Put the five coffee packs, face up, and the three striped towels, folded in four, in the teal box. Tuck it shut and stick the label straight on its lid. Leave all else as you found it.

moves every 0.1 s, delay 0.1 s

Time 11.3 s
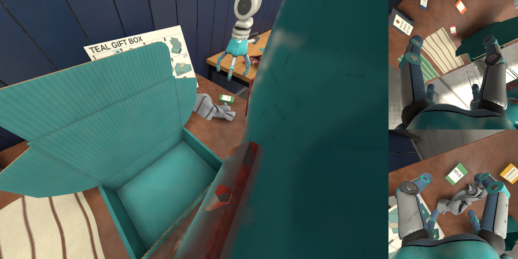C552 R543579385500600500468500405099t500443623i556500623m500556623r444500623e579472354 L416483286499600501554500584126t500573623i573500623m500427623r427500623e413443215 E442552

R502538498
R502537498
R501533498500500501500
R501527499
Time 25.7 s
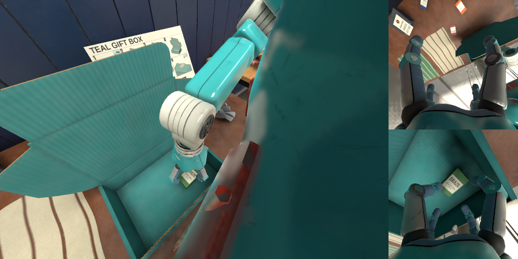C552 R498590283499600500569501428054t500465623i550500623m500533623r452500623e540520341 L416484286499600500554500584126t500573623i573500623m500427623r427500623e413443215 E442552

hold
hold
hold
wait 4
R506497505499502500500t500487500i498500500m500515500
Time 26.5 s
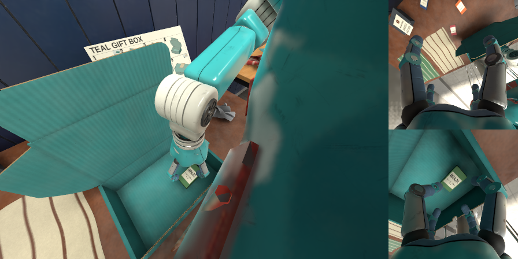C552 R498587283500600500569500428054t500465623i550500623m500533623r452500623e540519342 L416484286499600500554500584126t500573623i573500623m500427623r427500623e413443215 E442552

R512494511499505500500t500478500i507500500m500524500r492500500
R517492517500507500500t500481500
R522491522500508500500
R528493526500510500500r497500500
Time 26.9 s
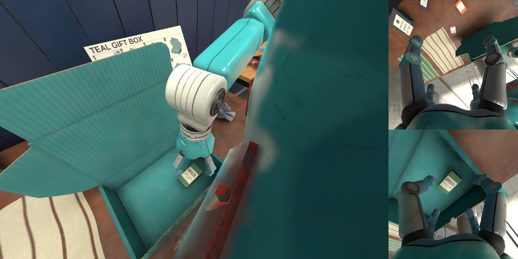C552 R503585289500600500563500422095t500445623i555500623m500554623r445500623e549513346 L416484286499600500554500584126t500573623i573500623m500427623r427500623e413443215 E442552

R531495529500512500500
R533497530500513500500
R534499530500513500500
R535500529500513500500
